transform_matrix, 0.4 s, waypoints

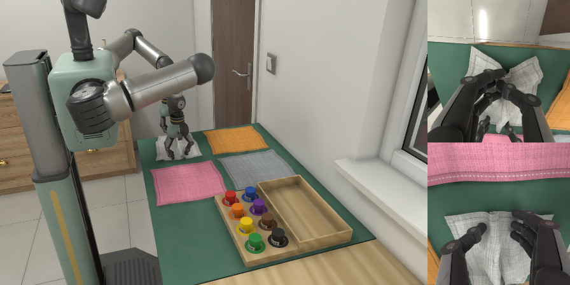R 351 125 21, -2 0 -100, -100 0 2, 43, tips 0 -31 145, 23 32 146, 0 29 147, -23 28 147. L 345 296 51, 1 0 -100, 100 -1 1, 0, tips 0 5 142, 23 1 143, 0 -13 148, -23 1 144. Base. Camera 173 -1131 721, 23 86 -46, 96 -27 -2
right matrix: 0.002 -1.000 -0.021 0.351 -1.000 -0.002 -0.001 0.125 0.001 0.021 -1.000 0.021; gripper: 0.043; thumb: 0.000 -0.031 0.145; index: 0.023 0.032 0.146; middle: 0.000 0.029 0.147; ring: -0.023 0.028 0.147
left matrix: 0.009 1.000 0.013 0.345 1.000 -0.009 0.000 0.296 0.000 0.013 -1.000 0.051; gripper: 0.000; thumb: 0.000 0.005 0.142; index: 0.023 0.001 0.143; middle: 0.000 -0.013 0.148; ring: -0.023 0.001 0.144
base: 0.000 0.000 0.000

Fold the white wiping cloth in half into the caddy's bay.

right matrix: 0.002 -1.000 -0.021 0.350 -1.000 -0.002 -0.001 0.126 0.001 0.021 -1.000 0.022; gripper: 0.050; thumb: 0.000 -0.035 0.145; index: 0.023 0.033 0.146; middle: 0.000 0.033 0.147; ring: -0.023 0.033 0.147
left matrix: 0.009 1.000 0.012 0.345 1.000 -0.009 0.000 0.296 0.000 0.012 -1.000 0.051; thumb: 0.000 -0.005 0.138; middle: 0.000 0.002 0.143; ring: -0.023 0.002 0.143
